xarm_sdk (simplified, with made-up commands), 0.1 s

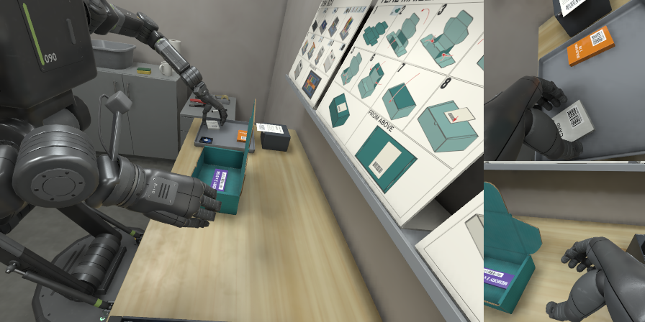R 418 -260 993, 7 61 -79, 99 -10 0, 65, tips 15 7 124, 21 87 125, 4 87 125, -13 87 122, -27 89 109. L 404 411 850, 0 0 -100, -97 -23 0, 65, tips 15 -6 125, 21 -87 126, 4 -87 125, -12 -88 121, -27 -90 109. Base. Camera 478 -584 1303, 7 83 -55, 99 0 13
right.set_servo_cartesian([418.0, -259.6, 992.9, 179.7, -38.0, 84.2])
right.set_gripper_position(576)
right.move_thumb(15.3, 6.9, 124.0)
right.move_index(21.4, 87.1, 125.5)
right.move_middle(4.0, 86.8, 125.3)
right.move_ring(-12.8, 87.3, 121.5)
right.move_little(-27.3, 89.2, 109.2)
left.set_servo_cartesian([404.5, 410.6, 849.5, 179.7, 0.0, -76.7])
left.set_gripper_position(580)
left.move_thumb(14.8, -6.5, 124.8)
left.move_index(20.5, -86.6, 125.7)
left.move_middle(3.9, -87.2, 125.5)
left.move_ring(-12.3, -88.1, 121.5)
left.move_little(-27.4, -89.9, 108.8)
base.move(0.0, 0.0, 0.0)

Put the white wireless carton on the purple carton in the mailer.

right.set_servo_cartesian([418.0, -259.6, 992.5, 179.8, -38.0, 84.2])
right.set_gripper_position(578)
right.move_thumb(15.4, 7.0, 124.1)
right.move_index(21.4, 87.0, 125.5)
right.move_middle(4.1, 86.4, 125.2)
right.move_ring(-12.7, 86.9, 121.4)
right.move_little(-27.3, 89.1, 109.3)
left.set_servo_cartesian([405.4, 410.9, 840.9, 179.8, 0.0, -76.7])
left.set_gripper_position(584)
left.move_thumb(14.9, -6.1, 124.8)
left.move_index(20.6, -86.1, 125.7)
left.move_middle(3.9, -87.4, 125.5)
left.move_ring(-12.3, -88.2, 121.5)
left.move_little(-27.3, -90.3, 108.4)
base.move(-0.2, -0.2, 0.0)
